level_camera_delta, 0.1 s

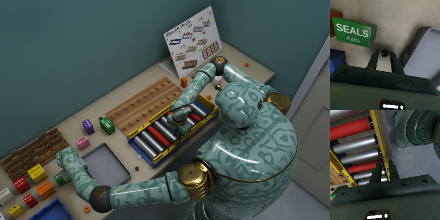R 77 1158 753, -1 100 -1, 68 0 -73, 20. L -387 1264 574, 0 100 0, 73 1 68, 32. Base. Camera 2134, 1 79 62, 100 -1 0

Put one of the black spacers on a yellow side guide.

R500500500 L500505500500500500500 B500500500
